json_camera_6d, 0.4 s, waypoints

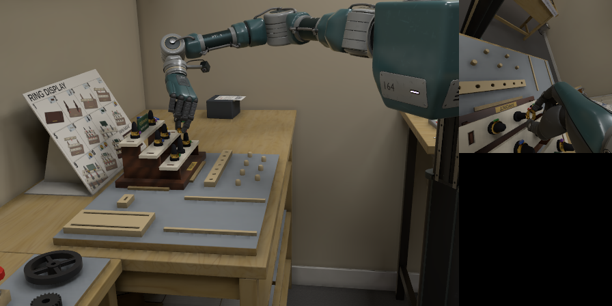R -130 -71 1333, -20 97 16, 52 24 -82, 8, tips 15 30 124, 16 64 125, 6 44 68, -10 41 61, -22 40 55. Base. Camera 478, -4 -95 -30
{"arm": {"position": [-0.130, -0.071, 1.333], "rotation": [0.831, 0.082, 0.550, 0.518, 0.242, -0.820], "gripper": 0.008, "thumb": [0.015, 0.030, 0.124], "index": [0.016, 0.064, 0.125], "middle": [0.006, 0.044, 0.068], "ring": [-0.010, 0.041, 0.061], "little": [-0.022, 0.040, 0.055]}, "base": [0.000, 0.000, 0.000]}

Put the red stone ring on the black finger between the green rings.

{"arm": {"position": [-0.135, -0.064, 1.326], "rotation": [0.812, 0.080, 0.578, 0.548, 0.237, -0.802], "gripper": 0.000, "thumb": [0.015, 0.034, 0.124], "index": [0.016, 0.060, 0.124], "middle": [0.006, 0.044, 0.068], "ring": [-0.011, 0.041, 0.060], "little": [-0.021, 0.040, 0.056]}, "base": [0.000, 0.000, -0.001]}
